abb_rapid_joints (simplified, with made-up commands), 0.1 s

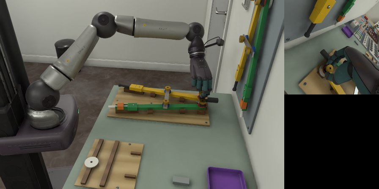R joints -35 55 -52 55 4 80 87, 667 15 66, 1 0 -100, 4 -100 0, 24, tips 15 28 125, 23 67 126, 6 66 126, -10 40 66, -22 39 59. Torso joints 492. Base. Camera 335 -785 593, 9 83 -54, 99 -12 -1
MoveAbsJ [-34.5,55.4,-52.4,55.2,4.2,80.4,86.5], v10, fine, tool0;
g_MoveTo 23.9;
Set_thumb [15.5,27.5,124.6];
Set_index [23.5,66.6,125.5];
Set_middle [6.1,66.1,125.7];
Set_ring [-10.3,40.1,66.1];
Set_little [-21.6,38.6,59.5];
Set_torso [492.1];
Set_base [0.0,0.0,0.0];

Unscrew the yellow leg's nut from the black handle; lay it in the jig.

MoveAbsJ [-32.4,58.0,-52.7,50.0,5.6,87.1,91.3], v300, fine, tool0;
g_MoveTo 3.9;
Set_thumb [15.5,32.5,124.6];
Set_index [23.5,61.8,125.5];
Set_middle [6.1,60.1,125.7];
Set_ring [-10.4,40.0,66.1];
Set_little [-21.3,38.6,59.6];
Set_base [-0.1,0.0,0.0];
